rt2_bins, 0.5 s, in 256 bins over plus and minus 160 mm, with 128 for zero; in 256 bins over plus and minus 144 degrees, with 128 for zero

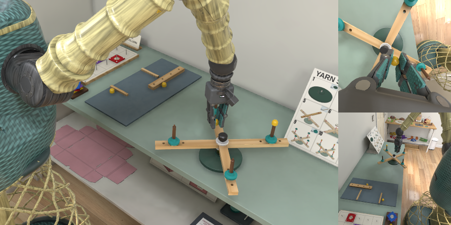R 522 -497 189, 0 1 -100, -84 55 0, 17. Base. Camera -489 -1147 1109, 61 52 -60, 66 -75 2

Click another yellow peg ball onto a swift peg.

0 78 50 140 128 128 128 255 128 128 128
